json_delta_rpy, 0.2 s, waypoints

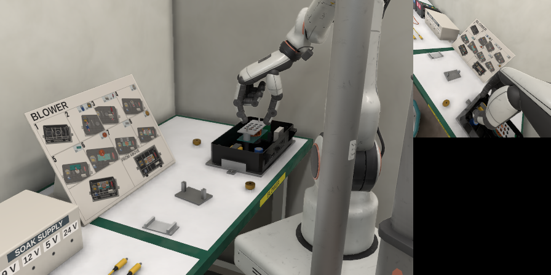R 470 -90 180, 1 2 -100, 64 77 2, 24, tips 21 35 176, 21 98 178, 9 62 106, -14 57 94, -31 56 84. Camera -547 705 632, 79 -49 -37, -53 -85 0

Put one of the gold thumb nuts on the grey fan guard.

{"arm": {"position": {"x": -0.4, "y": 0.3, "z": -19.5}, "thumb": {"thumb_x": 0.2, "thumb_y": 0.0, "thumb_z": 0.1}, "index": {"index_x": -0.4, "index_y": 0.0, "index_z": 0.0}, "middle": {"middle_x": -0.1, "middle_y": 0.1, "middle_z": 0.3}, "ring": {"ring_x": -0.1, "ring_y": 0.1, "ring_z": -0.1}, "little": {"little_x": 0.3, "little_y": 0.0, "little_z": 0.0}}}
